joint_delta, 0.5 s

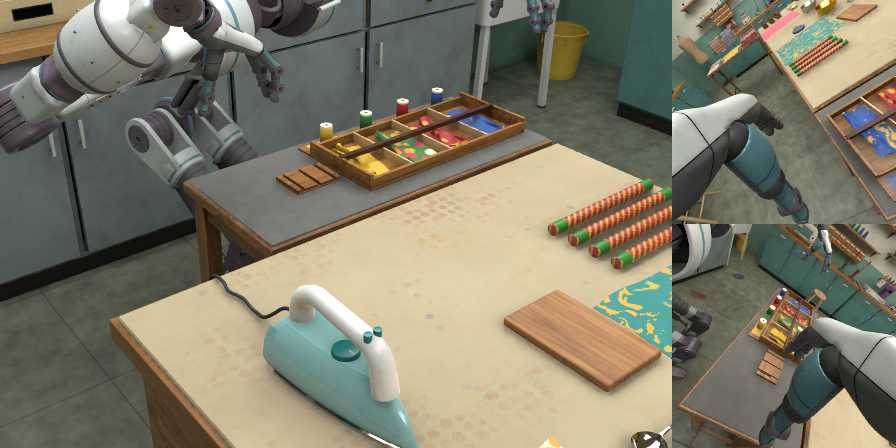R joints -10 78 83 120 128 -98 -37, 419 -472 213, -1 0 -100, 35 94 0, 119, tips 22 -14 152, 30 130 153, 6 130 155. L joints 149 71 -88 117 90 -74 29, 675 293 212, -1 0 -100, -94 35 1, 119, tips 21 14 152, 30 -130 154, 5 -130 155. Torso joints 275. Base. Camera 1340 -1619 808, -45 73 -51, 85 52 0

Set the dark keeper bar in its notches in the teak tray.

done
